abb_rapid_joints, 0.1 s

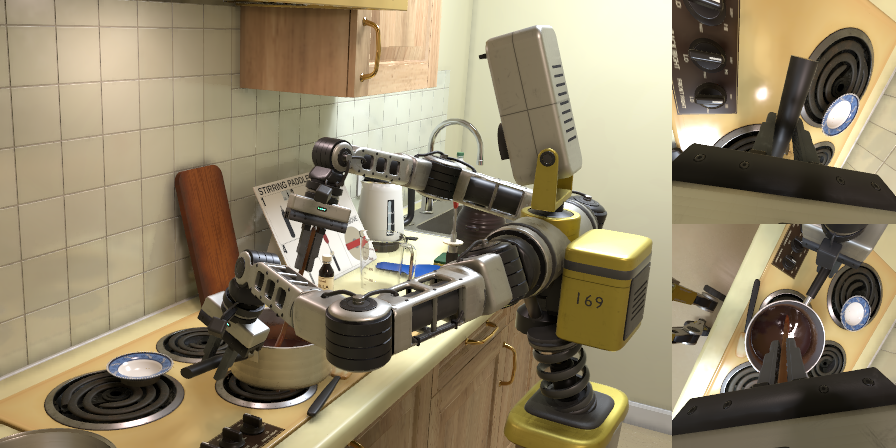R joints 102 -14 -78 60 -83 85 -60, 427 198 236, 6 31 -95, 68 68 26, 9. L joints 67 80 -68 109 -108 71 122, 465 402 93, 41 4 -91, 91 2 41, 23. Torso joints 466. Base. Camera -375 1341 673, 52 -81 -25, -83 -55 4
T_ROB_R: MoveAbsJ [102.4,-13.8,-78.3,60.1,-82.6,85.2,-60.3], vmax, fine, tool0;
T_ROB_R: g_MoveTo 8.7;
T_ROB_L: MoveAbsJ [66.9,80.2,-67.7,109.3,-108.0,70.6,122.1], vmax, fine, tool0;
T_ROB_L: g_MoveTo 22.9;
Set_torso [465.9];
Set_base [0.0,0.0,0.0];

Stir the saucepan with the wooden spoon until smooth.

T_ROB_R: MoveAbsJ [102.7,-13.8,-79.4,56.4,-84.1,84.8,-64.0], vmax, fine, tool0;
T_ROB_R: g_MoveTo 0.0;
T_ROB_L: MoveAbsJ [66.9,80.2,-67.7,109.2,-108.1,70.5,122.4], vmax, fine, tool0;
T_ROB_L: g_MoveTo 17.3;
Set_base [-0.1,0.0,0.0];
